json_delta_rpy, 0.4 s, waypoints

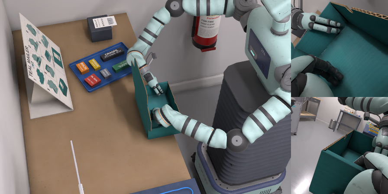R 475 -133 822, -44 17 -88, 1 98 19, 5, tips 13 25 104, 19 42 106, 4 42 105. L 540 30 815, 6 -1 -100, -4 100 -2, 46, tips 12 -12 104, 17 -72 106, 3 -69 105. Base. Camera 921 1069 2307, -19 -61 -77, -96 28 2

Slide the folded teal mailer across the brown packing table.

{"right": {"position": {"x": -0.1, "y": -3.9, "z": 2.8}, "rotation": {"roll": 0.0, "pitch": 1.8, "yaw": 0.1}, "grip": 0.00, "thumb": {"thumb_x": 2.0, "thumb_y": 20.8, "thumb_z": -7.0}, "index": {"index_x": -3.4, "index_y": -15.0, "index_z": -7.0}, "middle": {"middle_x": 0.0, "middle_y": -6.1, "middle_z": -3.0}}, "left": {"position": {"x": 1.3, "y": -1.4, "z": -3.1}, "rotation": {"roll": 0.5, "pitch": 0.1, "yaw": -0.1}, "thumb": {"thumb_x": 0.7, "thumb_y": 2.0, "thumb_z": 0.4}, "index": {"index_x": 0.4, "index_y": 2.9, "index_z": 0.3}, "middle": {"middle_x": 0.0, "middle_y": -0.2, "middle_z": 0.0}}, "base": {"forward": 0.1, "left": 0.0, "turn_left": 0.0}}
